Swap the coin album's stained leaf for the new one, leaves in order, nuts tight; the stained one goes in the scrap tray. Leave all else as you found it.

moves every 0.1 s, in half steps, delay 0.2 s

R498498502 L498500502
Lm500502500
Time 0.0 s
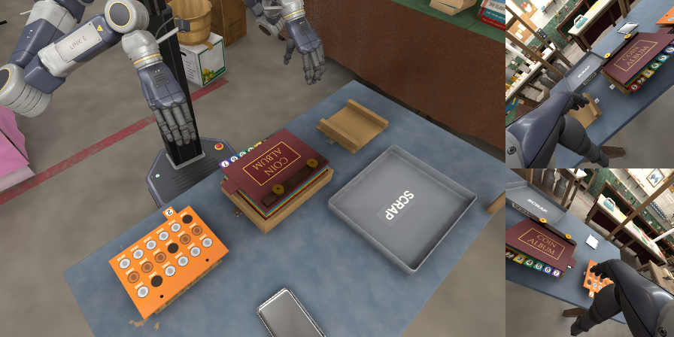C552 R452628385500600500555500416096t515488623i521606624m504606625r487607622l472604602e367608390 L528639449500600500445500584096t515512623i521394624m504394625r487393622l472396602e511640528

Li498500500m500519499r500511501l500502501
Li496500500m500544485r500542494l502524507
Li495500500m501555462r502563467l506554496
Lm502541456r503550448l507561468
Li498500500m502517469r502523457l505538455
Lm501504488l501511465
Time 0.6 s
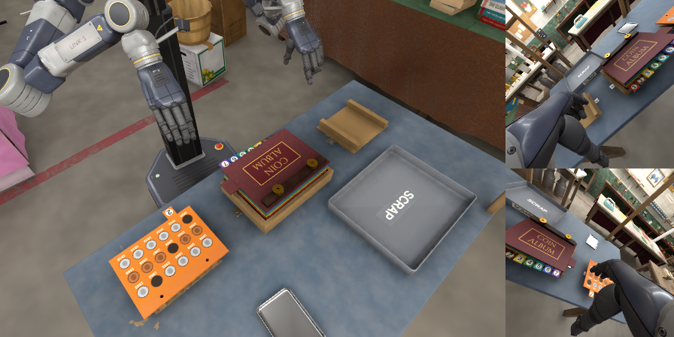C552 R452628385500600500555500416096t515488623i521606624m504606625r487607622l472604602e367608390 L528639449500600500445500584080t515512623i517394624m504439609r488438613l474424609e511640528

Lm500501494l500500486
Lm500500496r500500498l501500497
Rm500498500 Lr500500498l501500498
Ri498500500m500481499r500489501l500498501 Lr500500498
Ri496500500m500456485r500458494l502476507 Lr500500498
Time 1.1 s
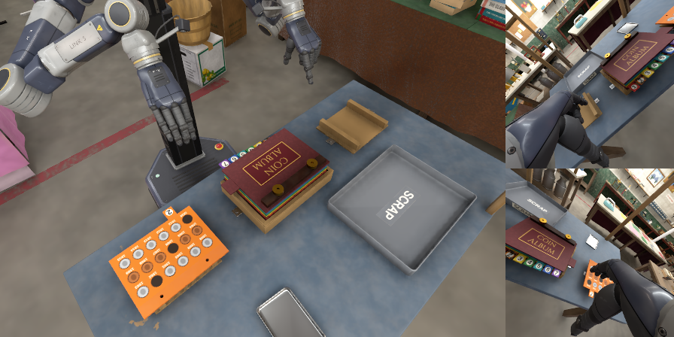C552 R452628385500600500555500416096t515488623i521606624m504606625r487607622l472604602e367608390 L528639449500600500445500584072t515512623i515394624m506457576r490461570l479462563e511640528

Ri495500500m502445462r502437467l506446496 Ll500500499
Rm502459456r503450448l507439468
Ri498500500m502483469l505462455 Lr500499499l500499499
Rl501489465
Rm500499494l500500486 Lr500499499
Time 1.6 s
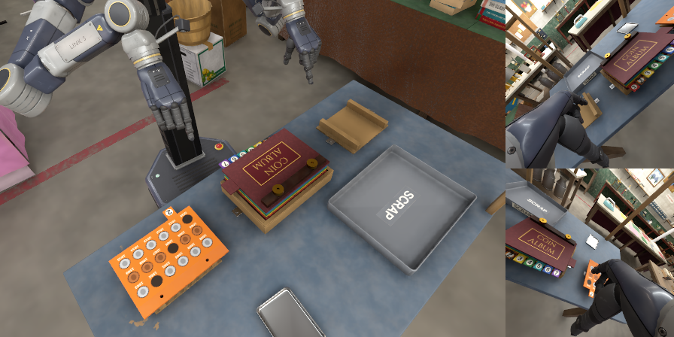C552 R452628385500600500555500416073t515488623i516605624m505547591r489543590l477549597e367608390 L528639449500600500445500584072t515512623i515394624m506456575r490461568l479462561e511640528

Rt500501500i500499500m500500496r500501495l500501494 Lt500499500i500501500
R502500498500496500500t500505501i500496501 L498498494500504500500t500495501i500504501
R508502494498488500500t500506501i500496501 L497496482500512500500t500495501i500505501
R515504487498478500500t500508501i500491501r500500499 L496496468500522498500t500492501i500509501
R521504483498468500500t500507501 L494496454498532496500t500493501i500508501
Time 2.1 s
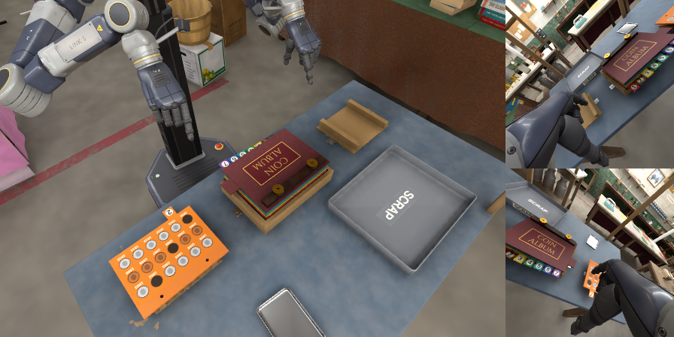C552 R452628384500600500556500417069t515490623i516603624m506544575r490540567l478539561e367608390 L528639449500600500446500584069t515510623i515396624m506456575r490460566l479461560e512640528

R525504479498464500500t500506500i500494500 L491498444498536498500t500494500i500506500
R525506477498462500500t500505500i500495500 L491496442500538498500t500496500i500505500
R525506477498462498500t500504500i500495498 L493496444500538498500t500496500i500505498
R527504479498462498500t500504498i500494495e500496498 L491496444498538498500t500496499i500506495
R527504479498462500500t499505496i499495492e506490494 L491494444498536498500t500495497i500505492
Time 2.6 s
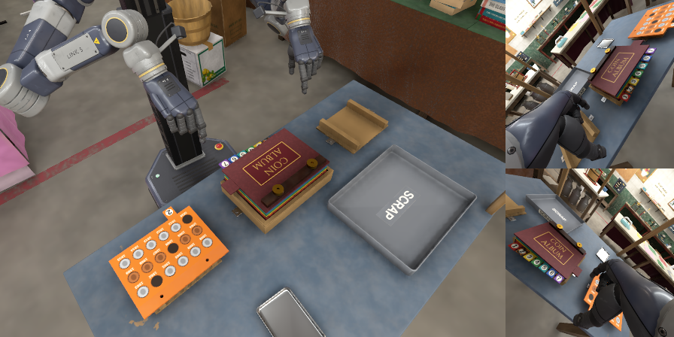C552 R458629379499600498577500437053t515500624i516593625m506544575r490540566l478539560e366608390 L527638436502600500473500596053t515500624i516408625m506456575r490460566l479461560e520635522

R525504479496462500500t499505493i499496492e512492493 L493494444498536498500t499495494i499504492
R525504479496462498500t500504493i500496492e516492493 L493496444498538498500t499495493i499504492
R527504479498462498500t500504493i500495493e520494493 L491496444498538498500t500497494i500504492
R525504479498462500500t501506491i501495493 L493496444498536496500t500495491i501505493
R525506479496462500500t501506492i501496495 L493496444498536496500t501495491i501505495
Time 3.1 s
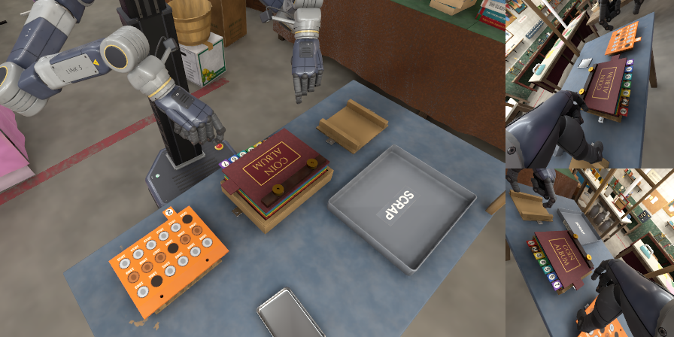C552 R466631372500600496595499469040t515508618i515583615m506544575r490540566l478539560e368606389 L525637420503600499509501600041t515492619i515417615m506456575r490460566l479461560e528627511

R527506477496462500500t501505493i501496497 L491496444498538498500t501495493i501505498
R525506479498462500500t500504496i500496499 L491496444498538498500t501495495i501504499
R525504479498462500500t500504498i500495500 L493496444498538498500t501495498i501505500
R525504479496462500500t501505499i501495500 L493496446498538498500t500496499i500505500
R525504479496462500500t501505500i501495500 L493496446498536498500t500495499i500505500
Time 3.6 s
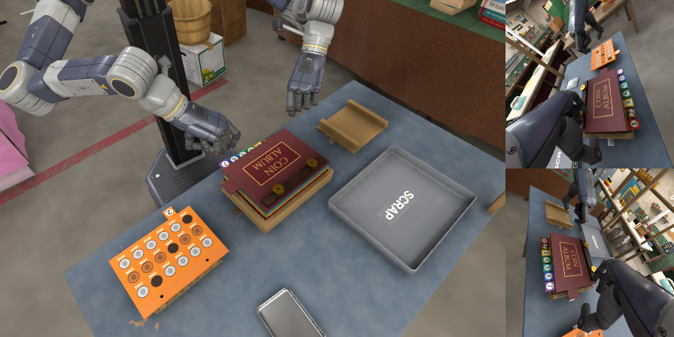C552 R474633366502600495600499505028t516517607i516576607m506544575r490540566l478539560e377604387 L523636403504600496544501590029t516485608i516425608m506456575r490460566l479461560e532618497

R525504479496462498500i501495500 L493496444500536496500t500496500i500505500
R527504477498462498500i500495500 L493494444500538496500t501497500i501505500
R525506477498464500500t500502500i500495500 L493496446498538498500t501498500i501505500
R521504481496468500500t500503500i500495500 L494498454498532498500t501496500i501505500
R515504487496476500500t500504500i500495500 L494496466498522498500t500496500i500505500
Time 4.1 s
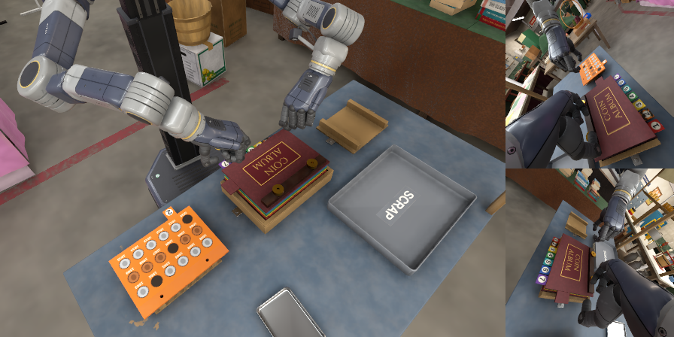C552 R482634359504600494592499540018t517523606i517568608m506544575r490540566l478539560e391600386 L522635387505600495573500569018t516478607i517433608m506456575r490460566l479461560e530607478

R508500496498486500500t501504500i501495500 L495496482498514498500t500496500i500505500
Rt501504500i501495500 Lt500496500i500505500
Rt501504500i501495500 Lt501496500i501505500
Rt500504500i500495500 L500498504t501496500i501505500
Rt500504500i500495500 Lt500496500i500505500
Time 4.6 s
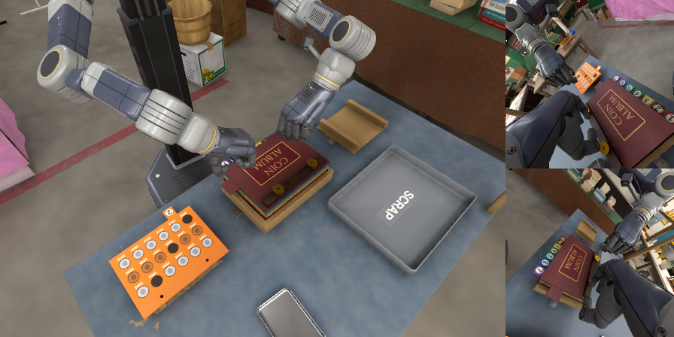C552 R486635355505600493582500557009t518528606i518561608m506544574r490540566l478539560e402595386 L521635379504600492585500553009t517472607i518440608m506457575r490460566l479461560e525599466

Rt500504500i501495500 Lt500496500i500505500
Rt500504500i501495500 Lt500496500i501505500
R498498504t500504500 L498498504t500496500
Rt500504500 L498498506t500496500
R496498504t500504500 Lt500496500
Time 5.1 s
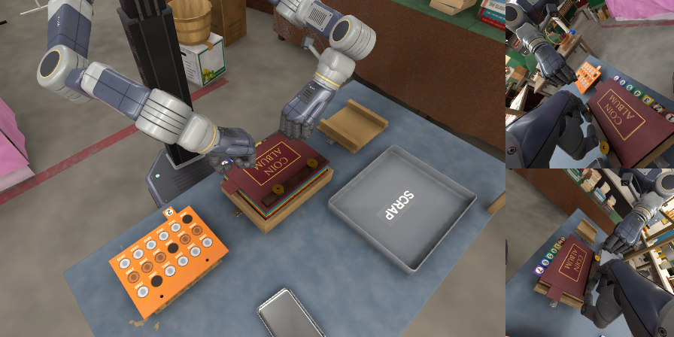C552 R486635355505600493583500556000t518534607i519553608m506544574r490540566l478539560e402595386 L521635379505600492585500553000t518466607i519447608m506457575r490460566l479461560e525599467

Rt500504500 Lt500496500
Rt500505500 Lt500495500
R498500502t500502499 Lt500499499
R498510502t501505496i501494496m500500499r500500499l500500499e506502500 L498510502t500498498i500503498m500500498r500500498l500500498e500502496
R500526504t500502498i500496498m500500497r500500497l501500497e506518500 L498526502t500498498m500500497r500500497l500500497e500518496
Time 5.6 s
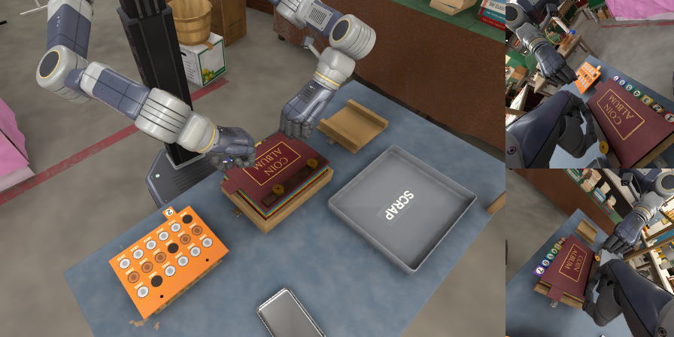C552 R485635356505600493583500556000t518539607i519552608m506544574r490540566l478539560e402596386 L521635379505600492584500554000t518461607i520449608m506456575r490460566l479461560e525600467

R498538502e506534502 L498540502m500500497r500500497e498534496
R498542502m500500497r500500497l501500497e506540502 L498542502m500500497r500500497l501500497e498538496
R498536502m500500497r500500497l500501498e506536502 L498536502m500500497l501499498e498536494
R498522502m500500497e506526500 L498520502m500500497r500499498l500499498e498526494
Rr500501498l500501499
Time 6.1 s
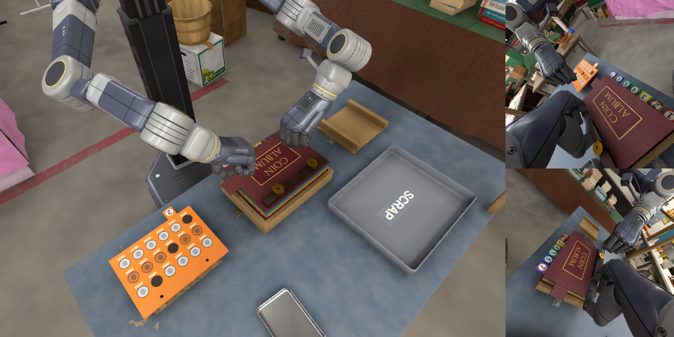C552 R485643356505600493583500556000t517540606i519551608m506544571r490540563l479539557e402602386 L521643379505600493585500553000t517461607i519449608m506456571r490460563l479461557e525606467

Rt500501499i500498499 Lr500499499
L498498504
Li500501499
hold
B503498504
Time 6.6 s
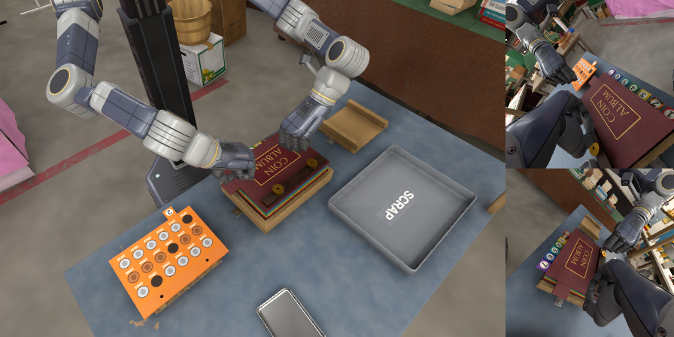C552 R485646356505600493583500556000t517539606i519551608m506544569r490541561l479540555e402606386 L521646379505600492584500553000t517461607i519449608m506456568r490459561l478460555e526610467

B512492517
B523485534
B531480544
Lt501499499 B530480542
B522485530
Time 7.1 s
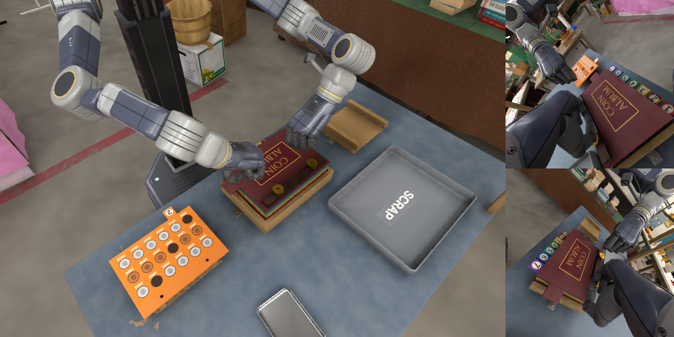C552 R493645355506600493580500561000t517539606i519551608m506544569r490541561l479540555e408606380 L527645380505600492582500558000t517461606i519449608m506456568r490459561l478460555e527610467

B509494513
Lt500498499
hold
hold
hold
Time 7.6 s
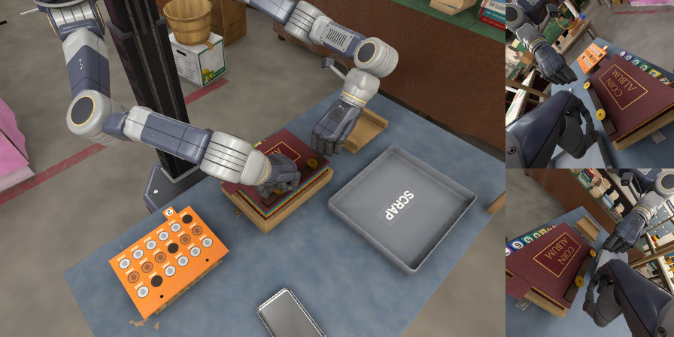C552 R506646349506600494574500568000t517539606i519551608m506544569r490541561l479540555e418606367 L538646377506600493576500565000t518461606i519449608m506456568r490459561l478460555e531610466

Ri501499499
hold
hold
hold
hold
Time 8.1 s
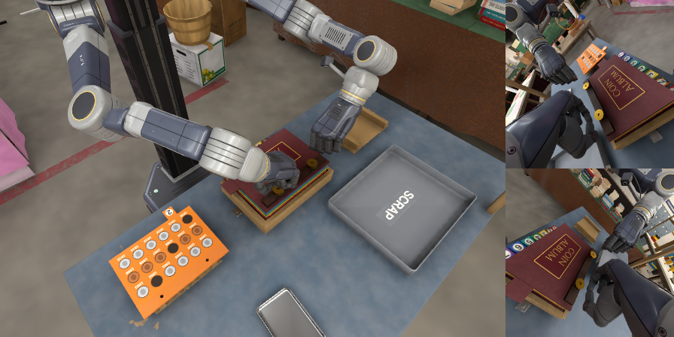C552 R506647350506600494574500567000t517539606i520551608m506544569r490541561l479540555e419606368 L538646378505600493576500565000t517461606i519449608m506456568r490459561l478460555e530610466

R511514529500510500500 L491514516
R525528559500520500500 L481528529
R529532573500522498500 L478534537
R529530569502520498500 L478534537
R528542543502514498500i500498499 L479544523
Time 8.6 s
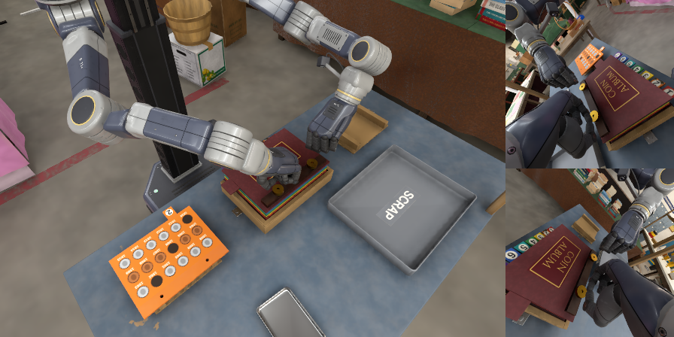C552 R509649356505600493579500562000t517539606i520551608m506544568r490541561l479540555e417610368 L536649381506600493576500565000t517461606i519449608m506456568r490459561l478460555e531614470

R520550509e519514511 L482552505
R490536460500500500500t501503499 L490536498
R456510424
R422500420t498500500
R411502438 L494498494
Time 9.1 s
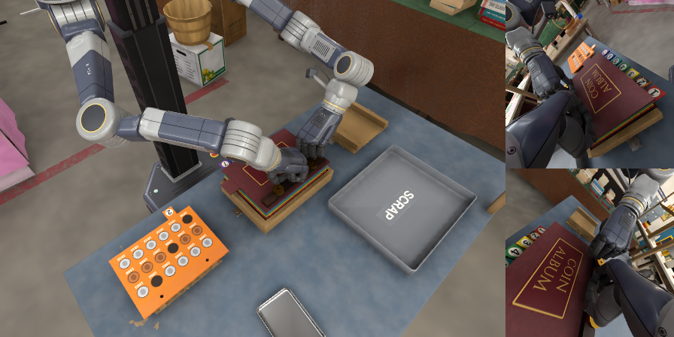C552 R514660363505600494584498554000t519541605i520551608m506544568r490541561l479540555e418616371 L532660386506600493576500565000t517461606i519449608m506456568r490459561l478460555e530623476

R457502490t498506496i501489494e464508492 L475500475
R522502551t501514491i502484489m500500499l500500499e506502504 L462500466
R570498573t502518488i503483486m500500497r499501498l500501498e553494514 L494500496
R580494550i503483487r499500497e575484518 L530498533
R536494492m500500497r500501497l500501498e544480508 L528496533
